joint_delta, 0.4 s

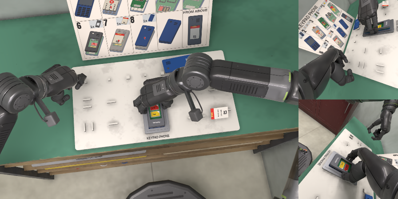R joints 115 32 -103 103 120 -48 -29, 451 1 37, -4 1 -100, 1 100 1, 46, tips 15 16 124, 23 77 125, 6 78 125, -10 43 56, -22 42 51. L joints 78 56 -44 106 88 -82 -6, 512 231 84, -1 0 -100, -64 76 1, 13, tips 18 -27 107, 17 -67 108, 7 -43 74, -10 -40 66, -21 -39 59. Torso joints 171. Base. Camera 210 44 892, 30 -3 -95, -13 -99 -1

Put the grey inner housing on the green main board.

R500500500500500500500505t500497500i500503500m500503500r500500500l501499501 L500500500500500500500501t500500500i500500500m500500500r500500500l500499500 B500500500
